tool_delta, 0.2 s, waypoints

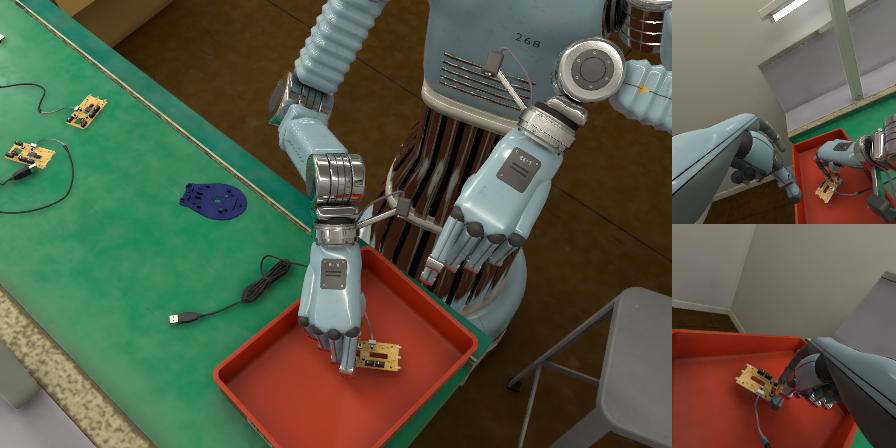R 63 905 400, 17 99 -1, -10 1 -99, 6, tips 18 66 127, 17 111 127, 7 67 78, -10 65 57, -22 63 51. L 162 683 432, -15 98 10, 53 0 85, 38, tips 16 -46 128, 16 -133 128, 6 -69 82, -9 -63 72, -20 -60 63. Camera 955, 4 83 56, 100 -5 0

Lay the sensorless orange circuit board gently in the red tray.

R497501523499501500494t499508499i501489498m501499496r500500500l501500500 L500500500500500500499t500501500i500500500m500500500r500500500l501500500
